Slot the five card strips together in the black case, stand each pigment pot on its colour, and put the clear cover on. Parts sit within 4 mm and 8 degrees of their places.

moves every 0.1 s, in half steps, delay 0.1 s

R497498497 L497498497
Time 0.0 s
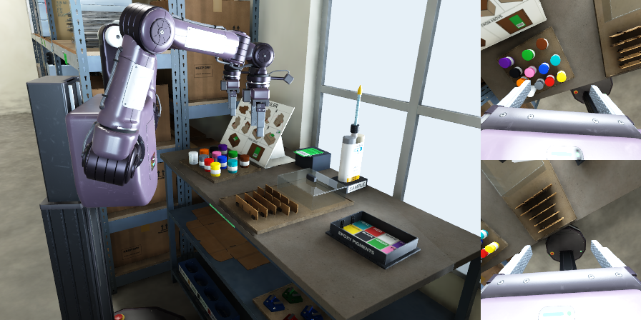C521 R512576516500600500510500400110e447504456 L492584613500600500509500400110e416515602

B501499497
B503495490
B506491480
B509486471
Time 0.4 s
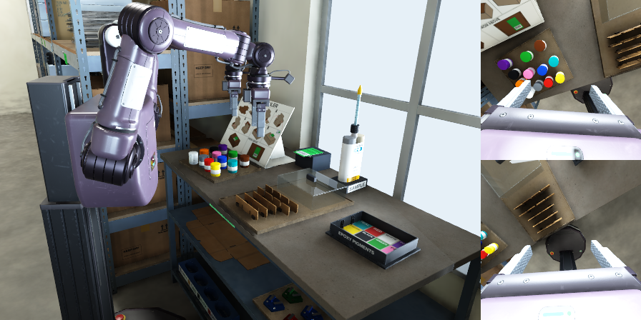C521 R512576513500600499508499400110e447504455 L494585610500600499507499400110e418515601

B512481462
B515477453
R498500496 B517474445
B518471439
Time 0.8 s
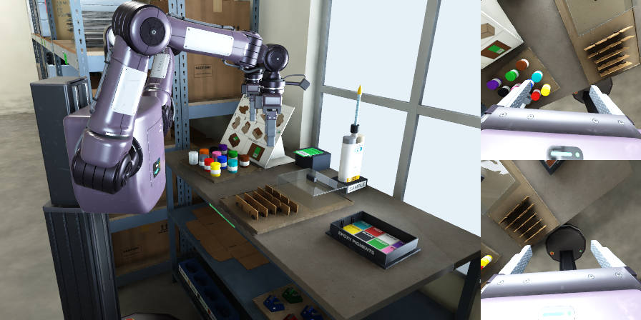C521 R520576490500600500495500400110e448504442 L515584588500600500494500400110e436515590

B519468433
B520465428
B522464425
B522463423
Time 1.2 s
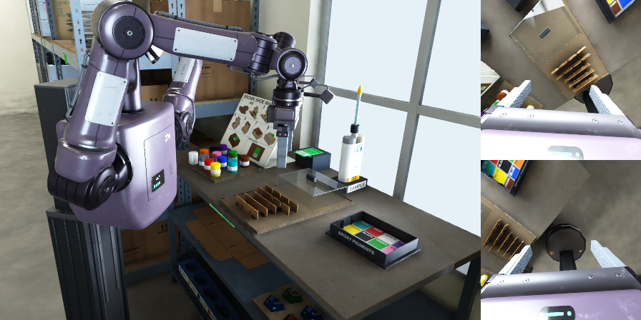C521 R525576451500600500473500404110e444504420 L541585548500600500473499404110e463515568

L498498499 B522462422
B522462423
B522463424
B522464426
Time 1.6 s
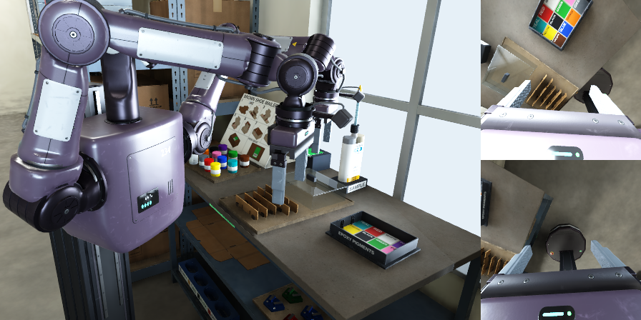C521 R520576406500600500451500413110e435504396 L559584496499600500450500413110e488515535

B521466430
B519469435
B517472441
B515476448
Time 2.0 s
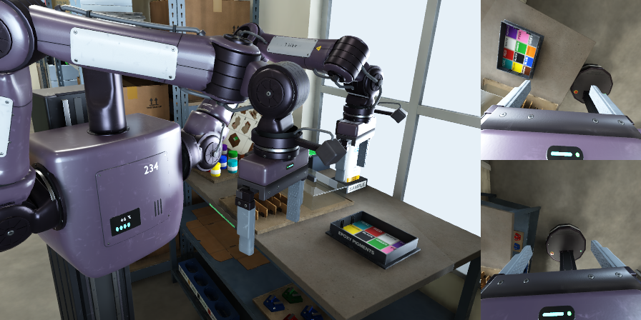C521 R507577368500600500434500425110e421504377 L565584448499600500433500426110e504515500

B513480457
B510484466
B508488474
B505492483
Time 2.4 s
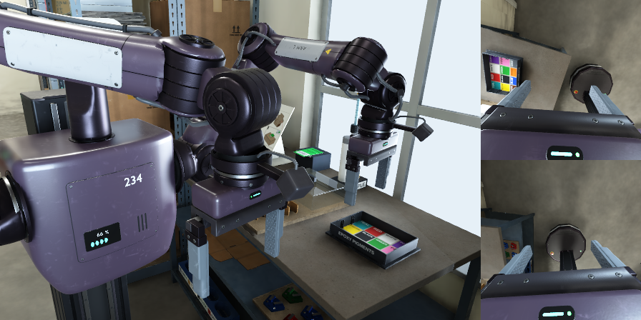C521 R496576348500600500425500434110e411504366 L563584420500600500424500435110e509515477

hold
hold
hold
hold
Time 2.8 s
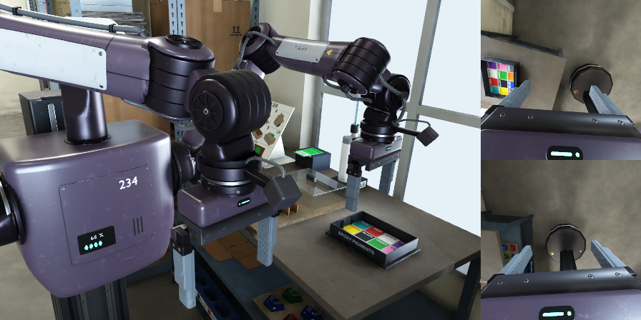C521 R494576345500600500423500436110e408504364 L562584416500600500423500436110e510515472

hold
hold
hold
hold
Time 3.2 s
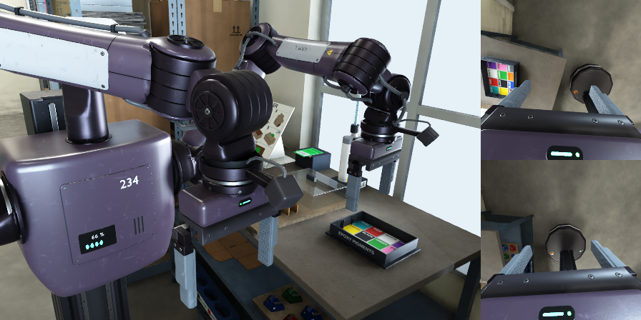C521 R494576345500600500423500436110e408504364 L562584416500600500423500436110e510515472

hold
R497496500 L497496500
R496490499e506494499 L497490500e504492495
R496480499e504482498 L496480499e504480495
